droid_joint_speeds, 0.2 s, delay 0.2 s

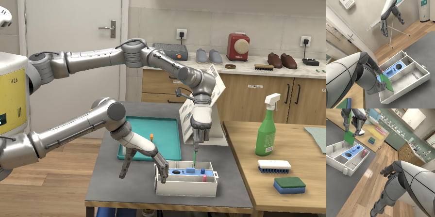R joints 73 43 -48 85 -118 75 -149, 711 -63 134, 2 1 -100, 93 37 2, 104, tips 9 -10 133, 25 112 135, 7 113 135, -11 113 131. L joints 93 55 -87 70 128 -55 -40, 777 225 134, 0 -1 -100, -43 90 -1, 11, tips 16 -32 134, 17 -70 135, 7 -48 68, -11 -47 60. Torso joints 645. Base. Camera 1210 -1120 760, -37 87 -33, 91 41 6

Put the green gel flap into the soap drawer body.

[0.00, 0.00, 0.00, 0.00, 0.00, 0.00, 0.00, 0.00, 0.000, 0.000, 0.000, 0.000, 0.000, 0.000, 0.000, 0.000, 0.000, 0.000, 0.000, 0.000, 0.00, 0.00, 0.00, 0.00, 0.00, 0.00, 0.00, 1.00, 0.000, 0.000, 0.000, 0.000, 0.000, 0.000, 0.000, 0.000, 0.000, 0.000, 0.000, 0.000, 0.000, 0.000, 0.000, 0.00]
